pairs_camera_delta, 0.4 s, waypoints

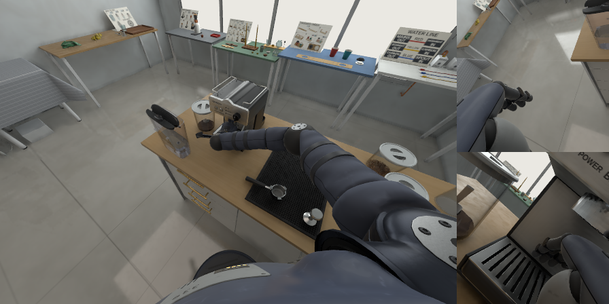R -3 -97 839, 13 24 96, 26 -95 20, 88, tips 15 -5 125, 21 98 125, 4 98 126, -13 99 122, -28 99 105. L -542 53 288, 0 63 78, 26 75 -61, 96, tips 15 12 123, 21 -106 124, 4 -106 125, -13 -107 122, -28 -104 102. Base. Head -15 51. Camera 650, 0 -63 -78

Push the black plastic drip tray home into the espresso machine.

R: position x=-2 y=+6 z=-4 rotation rx=-1.5 ry=-0.4 rz=+0.3 grip=-20 thumb thumb_x=+0 thumb_y=+11 thumb_z=+0 index index_x=+0 index_y=-13 index_z=+0 middle middle_x=+0 middle_y=-12 middle_z=+0 ring ring_x=+0 ring_y=-12 ring_z=+0 little little_x=+0 little_y=-8 little_z=+3 | L: position x=+0 y=+0 z=+0 | base forward=+0 left=+0 turn_left=+0.0 | head pan=+0.1 tilt=+0.0
